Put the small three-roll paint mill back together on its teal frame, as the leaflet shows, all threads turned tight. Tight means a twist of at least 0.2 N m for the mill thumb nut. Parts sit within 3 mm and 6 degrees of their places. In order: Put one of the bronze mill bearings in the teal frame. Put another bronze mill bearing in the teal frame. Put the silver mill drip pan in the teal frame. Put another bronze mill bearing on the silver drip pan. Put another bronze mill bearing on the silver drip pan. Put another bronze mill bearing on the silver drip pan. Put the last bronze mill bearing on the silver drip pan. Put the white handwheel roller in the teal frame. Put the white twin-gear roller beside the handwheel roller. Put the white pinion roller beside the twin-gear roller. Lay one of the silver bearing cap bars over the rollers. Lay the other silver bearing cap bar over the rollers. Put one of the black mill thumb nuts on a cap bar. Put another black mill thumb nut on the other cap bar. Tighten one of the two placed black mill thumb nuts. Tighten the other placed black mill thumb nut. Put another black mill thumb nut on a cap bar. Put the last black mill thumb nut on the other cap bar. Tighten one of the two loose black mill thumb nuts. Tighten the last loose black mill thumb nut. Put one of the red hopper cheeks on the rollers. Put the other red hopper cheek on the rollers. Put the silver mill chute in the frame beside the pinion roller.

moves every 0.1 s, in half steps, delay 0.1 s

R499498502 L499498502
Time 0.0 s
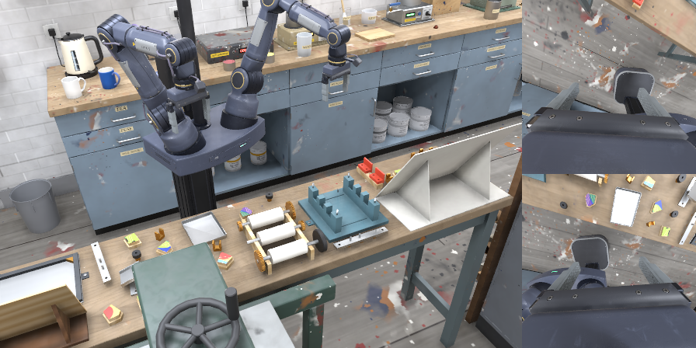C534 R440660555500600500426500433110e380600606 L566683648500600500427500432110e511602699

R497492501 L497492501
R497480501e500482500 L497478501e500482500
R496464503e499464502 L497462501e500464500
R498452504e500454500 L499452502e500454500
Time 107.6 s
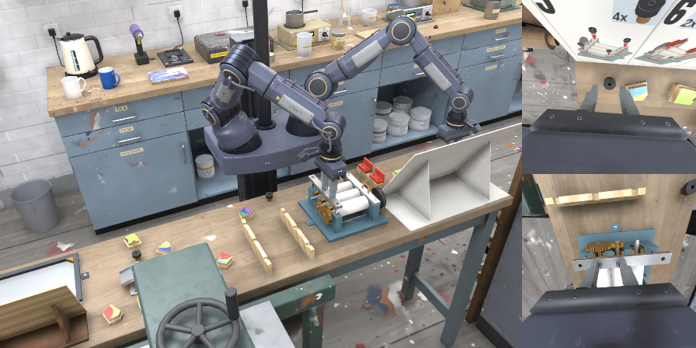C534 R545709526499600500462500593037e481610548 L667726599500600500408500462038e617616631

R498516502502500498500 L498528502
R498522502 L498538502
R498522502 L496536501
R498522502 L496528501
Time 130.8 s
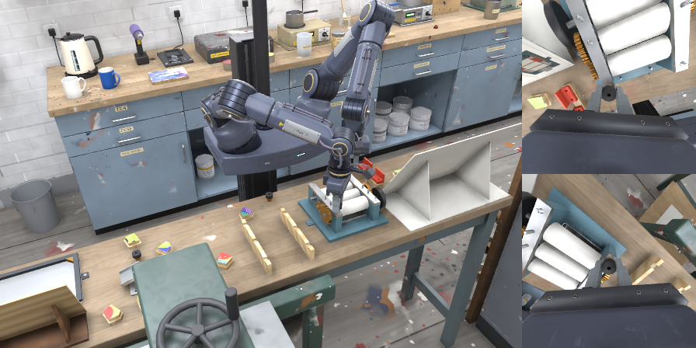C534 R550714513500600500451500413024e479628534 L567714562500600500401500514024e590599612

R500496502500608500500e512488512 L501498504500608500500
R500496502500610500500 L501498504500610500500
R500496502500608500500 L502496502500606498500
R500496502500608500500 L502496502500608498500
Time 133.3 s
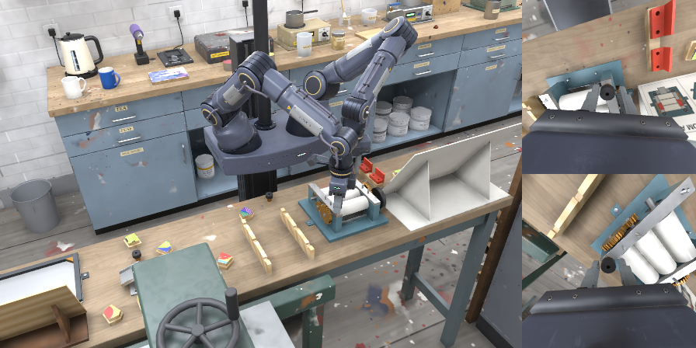C534 R551714513500600500530500595035e493616549 L568714562500600500600500506035e610615614

R498498502500418500500 L498498502500418500500e486486498
R498500502500394500500 L498500502500396498500
R496500501500392500500 L498500502500392498500
R498498502500390500500 L498498502498390500500
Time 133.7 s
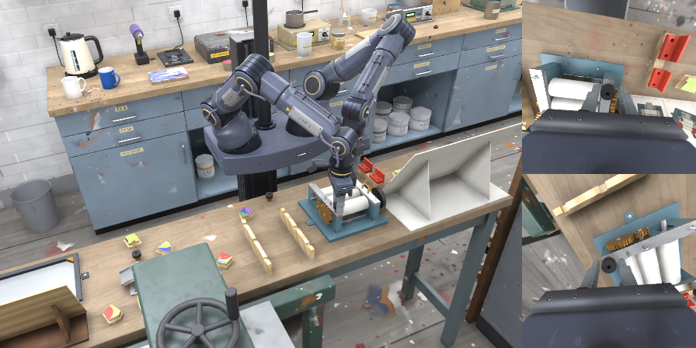C534 R550714513500600500482500598035e490617546 L568714562500600500585500552035e607612614

R498498502500390500500 L498498502498390500500
R498498502500394500500 L498498502500392500500
R498500502502392500500e479522475 L498498502500392500500
R498500500502392500500 L498498502500392500500
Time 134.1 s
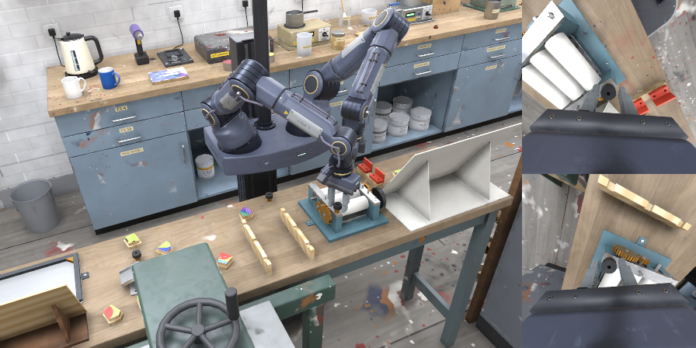C534 R550714513499600500417500556035e487619543 L568714562500600500522500597035e601607614

R498498500500390500500 L498498502500390500500e482488495
R500498502500392498500 L498498502500392500500
R499498504500390500500 L500498502500390500500
R498500502500390500500e484522482 L498498502500390500500
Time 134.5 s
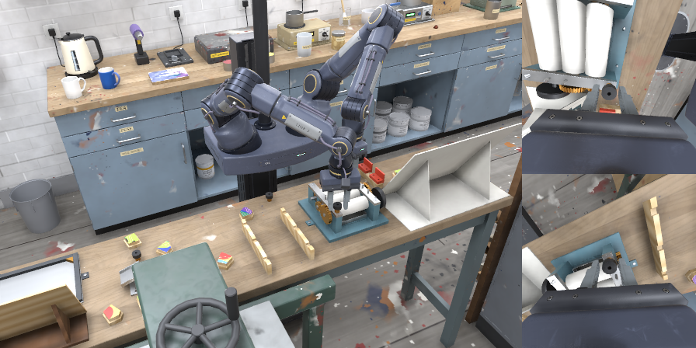C534 R550714513500600500402500482035e483623538 L568714562500600500448500585035e597603613

R498498502500390500500 L498498502500390500500
R498500502500390500500 L498498502500392500500
R500498502500392500500 L500498500500394500500
R500498502500390500500e486526482 L500498502500390500500
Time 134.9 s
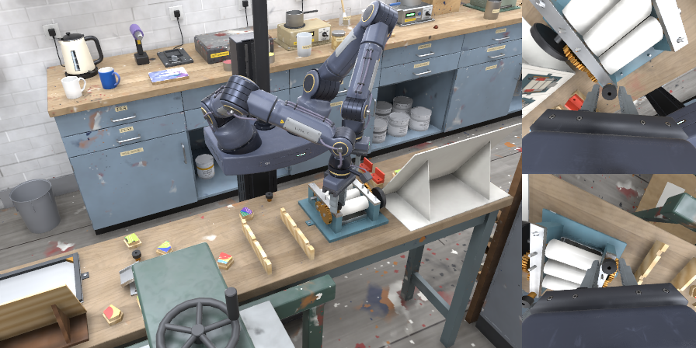C534 R550714513500600500443500418035e480627535 L568714562500600500403500523035e591600613

R498498500500392500500 L498500502500392500500
R498500502500390500500 L498500502500390500500
R498498502500392500500 L498498502500392500500
R500498502500392500500 L500498502500392500500
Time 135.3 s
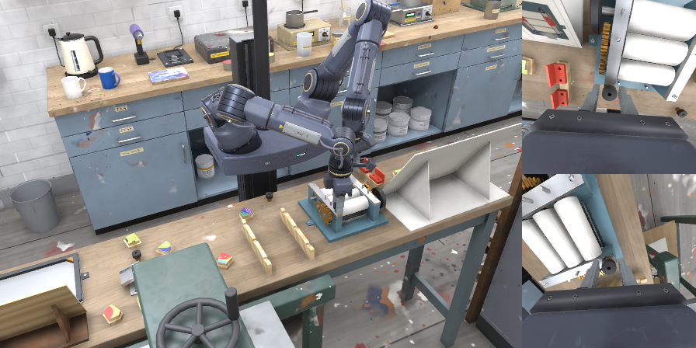C534 R550714513500600500519500402035e478631532 L568714562500600500415500447035e586598612

R500498502500392500500e490524486 L498498502500390500500
R500500502500390500500 L500498502500390500500e479492495
R498500502500390498500 L498498502500392500500
R498498502500392498500 L500500502500392500500
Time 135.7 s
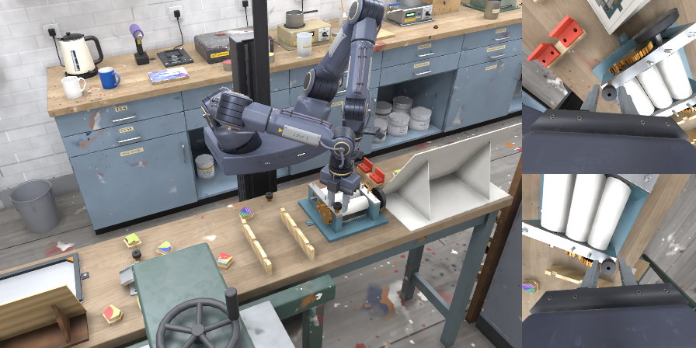C534 R550714513500600500583500444035e476636529 L568714562500600500478500403035e580595611

R500496502500392500500 L498500502500392498500
R500498502498392500500e497522492 L500500502500392498500
R500500502500400500500 L500498502498400500500
R498500502500434500500 L500498502498434500500
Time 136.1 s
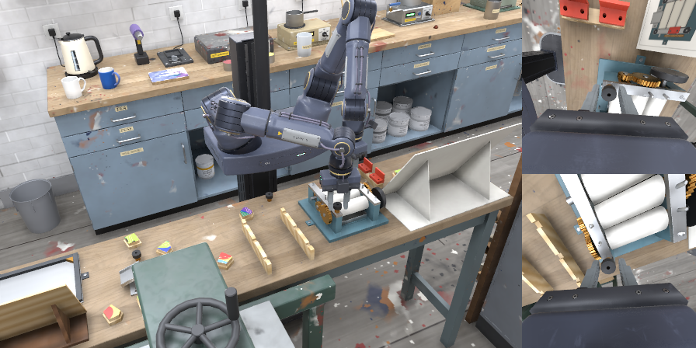C534 R550713513500600500598500518035e475639528 L568714562500600500552500415035e574594610

R498498502500474500500 L498498502500476500500
hold
hold
L500500502
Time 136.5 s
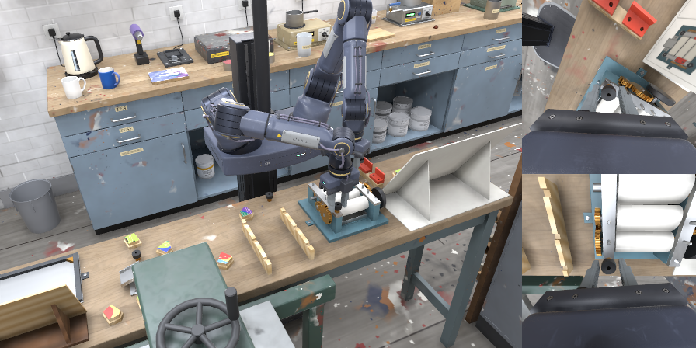C534 R550714513500600501589500546035e474641527 L568714562500600500575500434035e571593610

R500500502500502500465 L500500502500500500465
hold
hold
hold
hold
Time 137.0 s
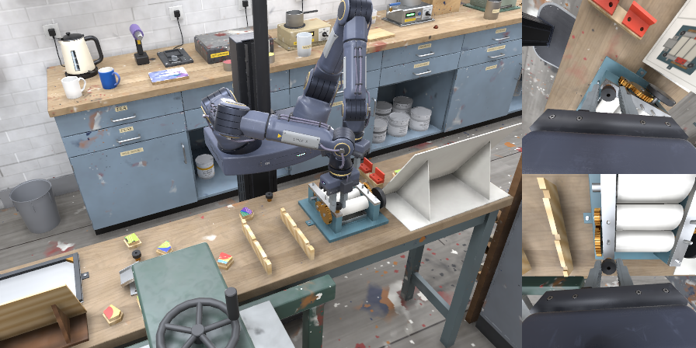C534 R550714513500600501589500545025e474641527 L568714562500600500575500434034e571593610

hold
hold
hold
R500498502498542498500 L500498500498544500500
R500498502498586500500e501488504 L500498500498588500500
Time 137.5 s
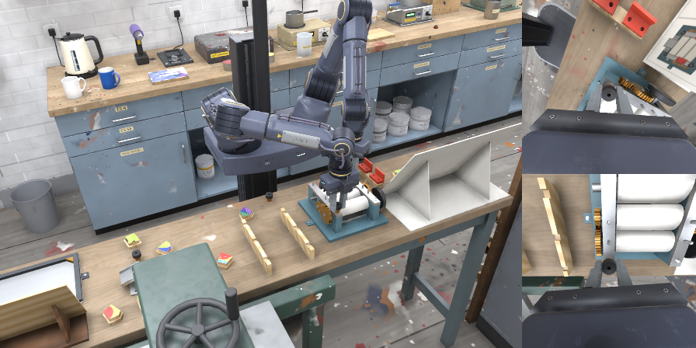C534 R550714513500600501589500546024e475641527 L568714562500600500575500434024e571593610

R500498502500608500500 L500498502500608500500
R500498502500610500500 L500498502500608500500e538510505
R500498502498610500500 L500498502500608500500
R500498502500612500500 L500498502500610500500
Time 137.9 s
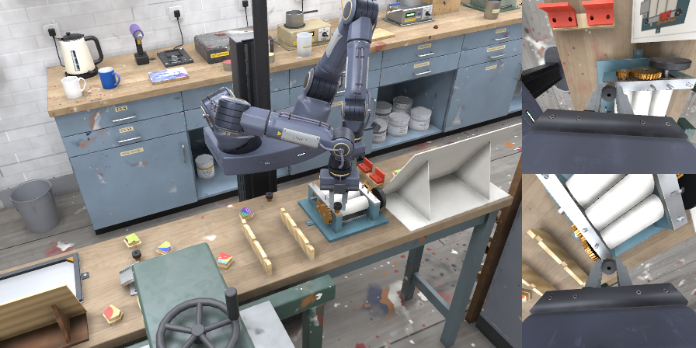C534 R550714513500600500598500479024e475637528 L568714562500600500516500401024e577594611

R500498502500610500500e509484509 L500498502500610500500
R500498502500608500500 L500498502500608500500
R500498502500608500500 L499498504500610500500
R500498502500608500500e511484510 L499498504500610500500
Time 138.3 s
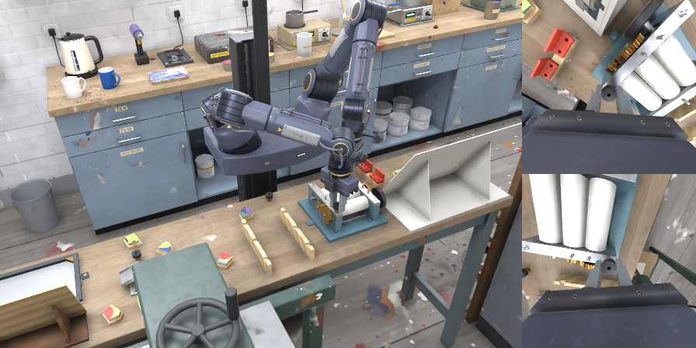C534 R550714513500600500553500415024e477633531 L568714562500600500441500419024e583597612

R500498502500608500500 L499498504500608500500
R500498502500610500500 L499498504500608500500
R500498502500608500500e514486512 L501498504500608500500
R500496502500610500500 L501498504500610500500
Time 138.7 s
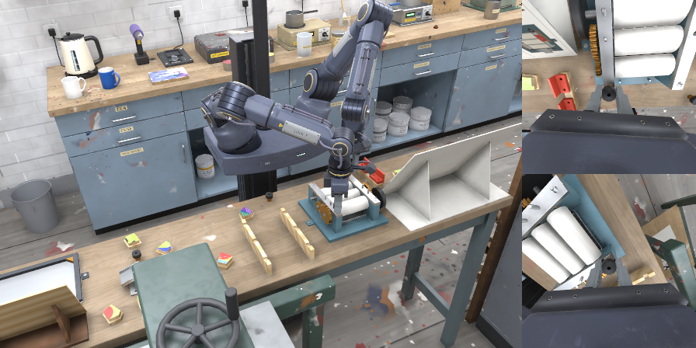C534 R550714513500600500478500402024e479629533 L567714562500600500401500485024e589599612

R500496502500610500500 L501498504502610500500
R500496502500608500500 L501498504502608500500e532518501
R500496502500610500500 L501498504500610500500
R500496502500608500500e514488512 L503498505500608500500
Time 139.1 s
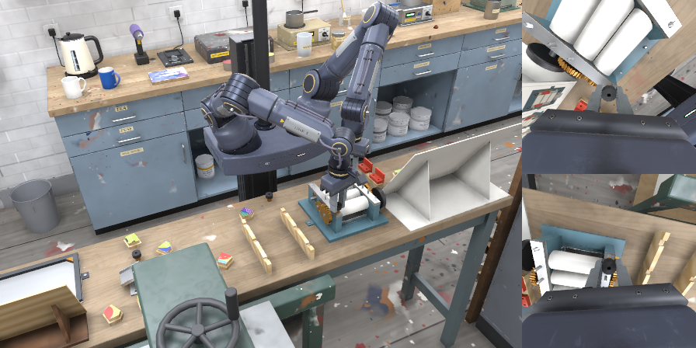C534 R550714513500600500415500447024e481625537 L567714562500600500420500560024e594602613

R500496502500610500500 L503498505500610500500
R500496502500610500500 L504496503500610500500
R500496502500610500500 L504496503500608500500
R500496502500610500500e518488515 L504496503500608500500
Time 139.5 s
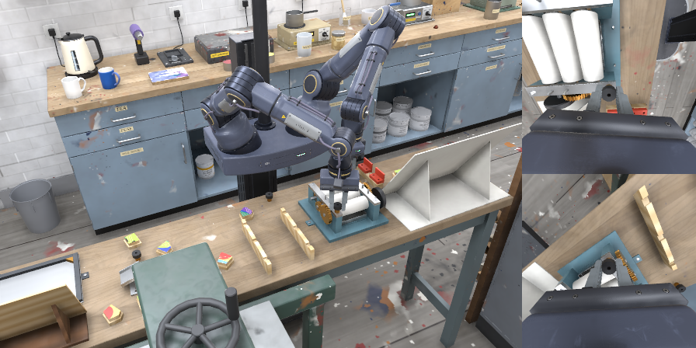C534 R550714513500600500402500522024e485621540 L567714562500600500486500599024e599605613

R500496502500610500500 L504496503500610498500
R500496502500608500500 L504496503500608498500e528526500
R500496502500608500500 L504496501500608498500
R500496502500608500500 L504496501500608498500
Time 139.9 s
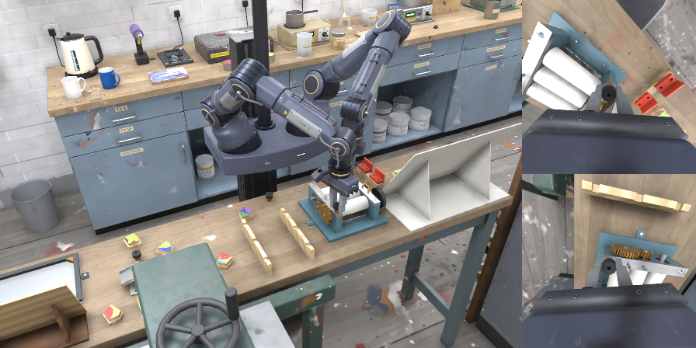C534 R550714513500600500447500585024e488618544 L567714562500600500560500580024e605610614

R500496502500610500500 L502496500500610498500
R500496502500604500500 L502496500500602498500
R500496502500566500500 L502496500500566500500
R500496502500526500500 L502496500500528500500
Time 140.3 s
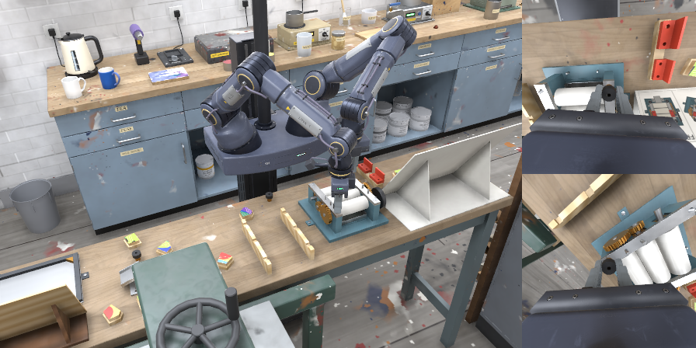C534 R550714513500600500521500598024e493615549 L567714563500600500599500516024e610614614

hold
hold
R500496502500500500511 L502496500500498500511
hold
hold
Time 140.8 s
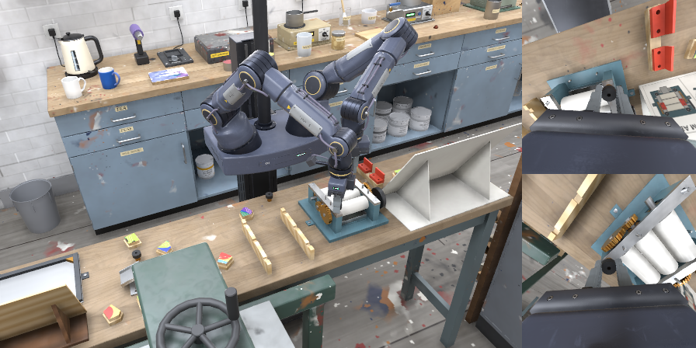C534 R550714513500600500532500595024e494615550 L567714563500600500600500504024e610615614

hold
hold
hold
R498500502500492500500 L498500502500492498500
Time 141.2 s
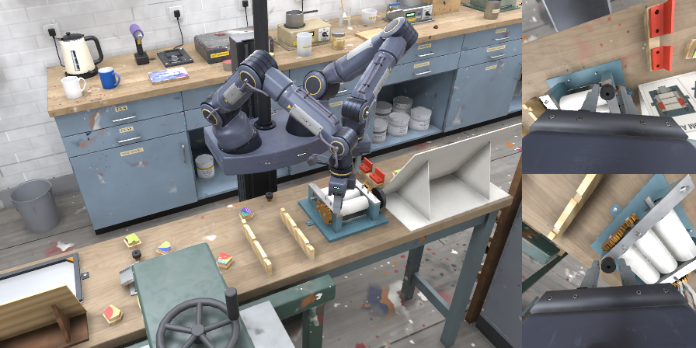C534 R550714513500600500532500595035e494615550 L568714562500600500600500504035e610615614

R498500502500456500500 L498498502500456498500
R498498502500416500500 L498498502500416500500e486486498
R496498501500396500500 L496498501498396500500
R498498502500392500500 L498500502500392500500
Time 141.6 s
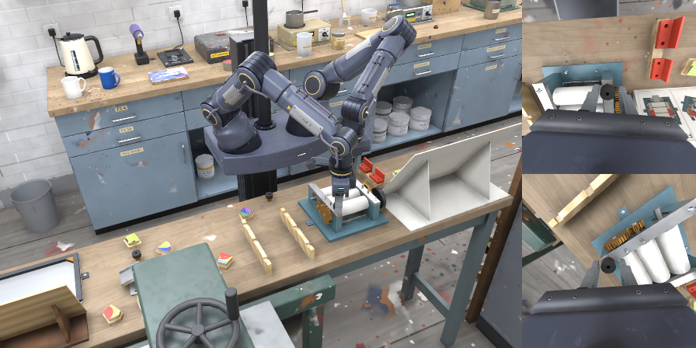C534 R550714513500600500502500600035e492616548 L568714562500600500594500534035e608613614

R498500502500394500500 L498498502500394500500
R498498500502392500500e480520473 L498498502500392500500
R498498502502392500500 L498498502500392500500
R498498500500392500500 L498498502500390500500
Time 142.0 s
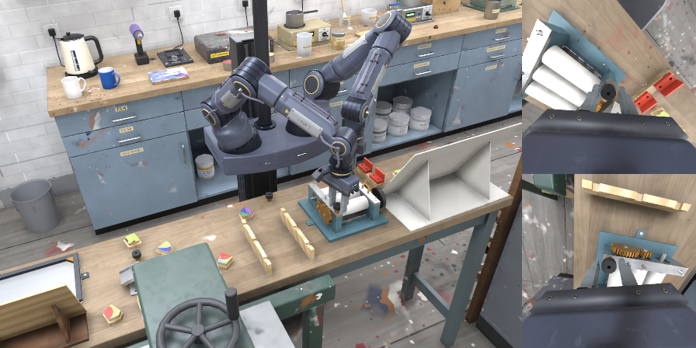C534 R550714513499600500431500573035e488618544 L568714562500600500543500590035e603608614

R498500502500390500500 L498498502500390500500
R498500502500392500500 L498498502500392500500e480488497
R498500502500392500500 L498498502500392500500
R498498502500390500500e481524477 L500498500500392500500
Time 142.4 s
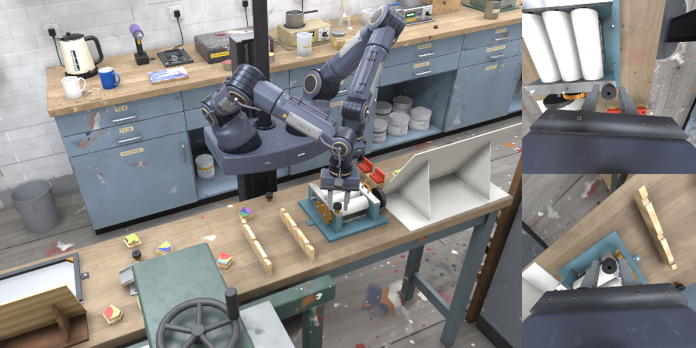C534 R550714513499600500400499503035e485622540 L568714563500600500467500594035e598604613

R500496502500390500500 L500498502500390498500
R498498502500392500500 L498500502500392500500
R500500502500392500500 L498498502500392500500
R500500502500392500500 L498498502500392500500
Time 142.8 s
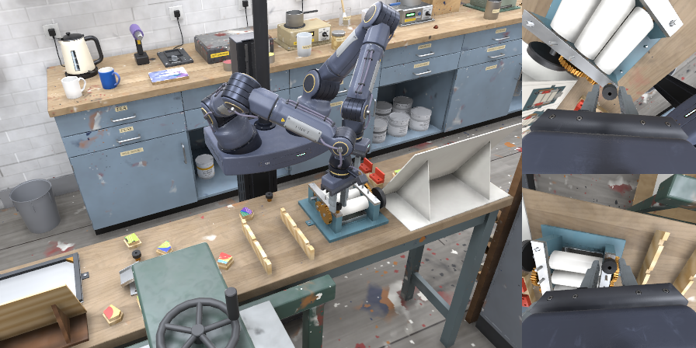C534 R550714513500600499427499431035e481625536 L568714562500600500410500543035e593601613

R498498502500394500500 L498498502500394500500
R498498502500390500500e486526482 L500498502500390500500
R498500502500392500500 L500498502500392500500
R500500502500390500500 L498500502500390500500e480492495
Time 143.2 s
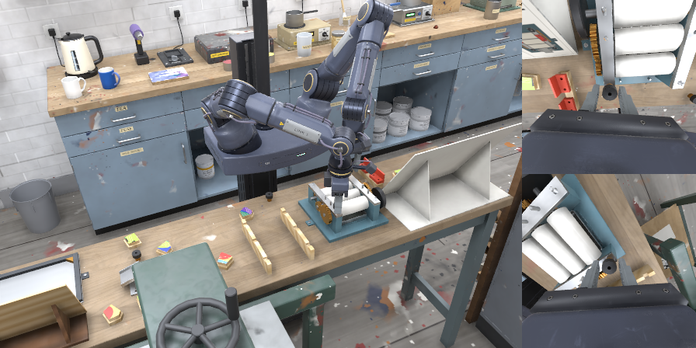C534 R550714513500600500497500400035e479629533 L568714562500600500406500467035e587598612

R500498502500392500500 L498500502500392500500
R500498502500392500500 L500500502500392500500
R498498502500392500500 L498498502500392500500
R498498502500390500500e492524487 L498498502500392500500
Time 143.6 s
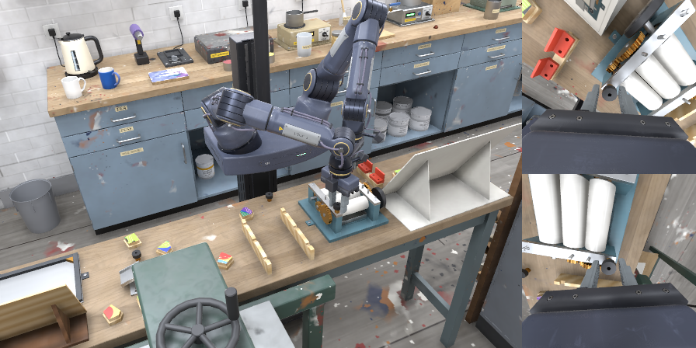C534 R550714513500600500568500427035e477633530 L568714562500600500457500410035e582596611

R500498502500390500500 L498498502500392500500
R498500500500390500500 L500498502500390500500
R500498502500392500500e493522491 L500498502500392498500
R498498502500398500500 L500500502500398498500
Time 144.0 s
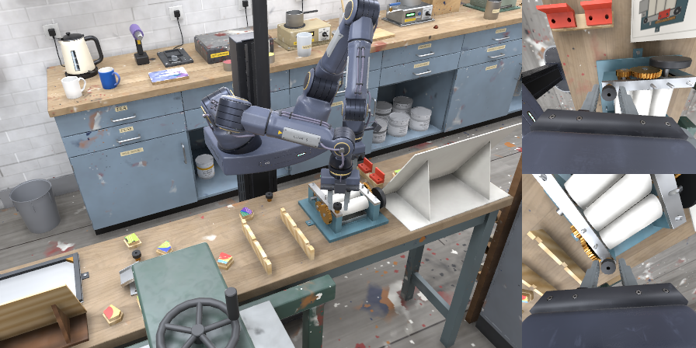C534 R550714513500600500600500497035e475637528 L568714562499600500533500406035e576594610

R500500502500436498500 L498500502500434500500
R500500502500474500500
hold
hold
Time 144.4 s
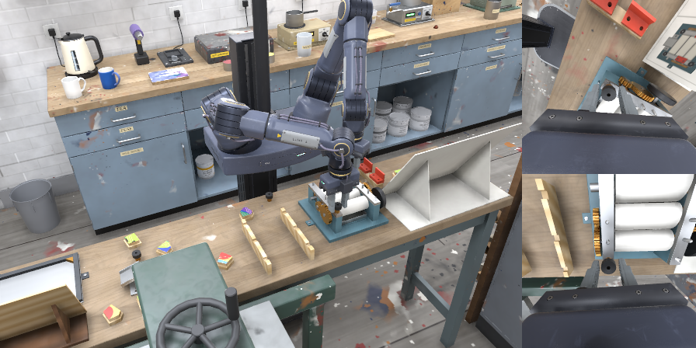C534 R550714513500600501590500544035e475640527 L568714562500600500574501433035e572593610

hold
R498498500500502498465 L500500500498500500465
hold
R498498502500500500500 L500498502
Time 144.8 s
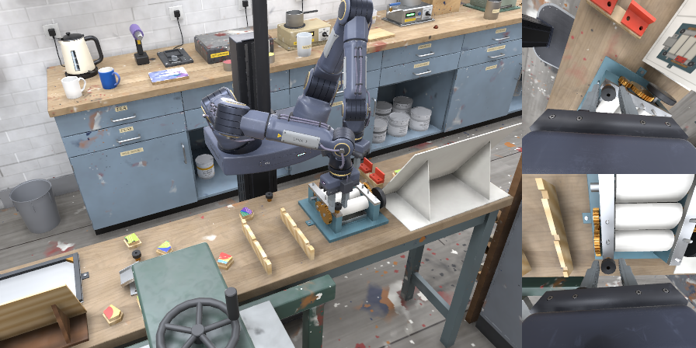C534 R550714513500600501590499544035e474640527 L568714562500600500574500433035e572593610

hold
hold
hold
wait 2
R499498504500544500500 L500498500500544498500
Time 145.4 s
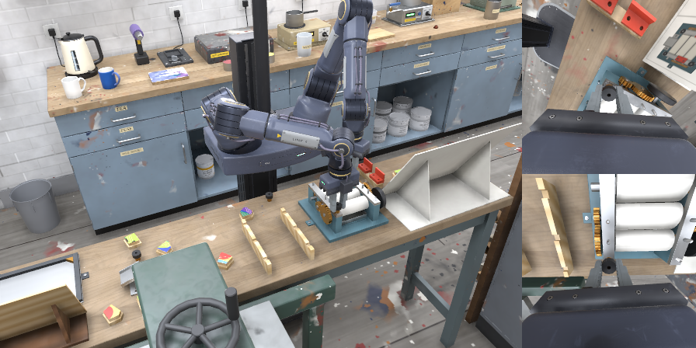C534 R550714513500600501590500544024e474640527 L568714562500600500574500433024e572593610

R499498504500588500500 L500498500500588498500e532510503
R499498504500606500500 L500498502500608500500
R499498504500608500500e509486507 L500498502500608500500
R499498504500608500500 L500498502500606500500
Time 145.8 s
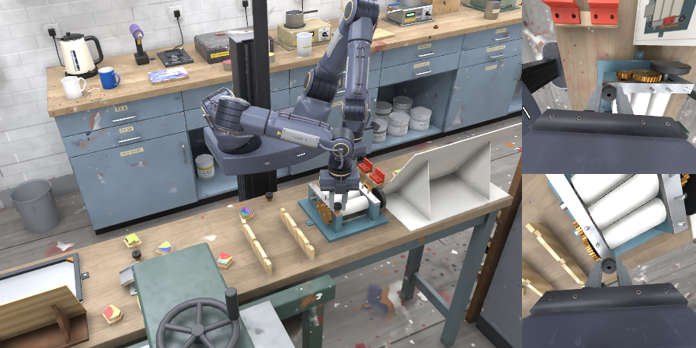C534 R550714513501600500599499487024e475637528 L568714562500600500523500403024e577594611

R502498502500610500500 L500498502500608500500
R502498502500606502500e513486510 L500498502500608500500
R502498502500608500500 L500498502500610500500
R502498502500608500500 L499498504500608500500
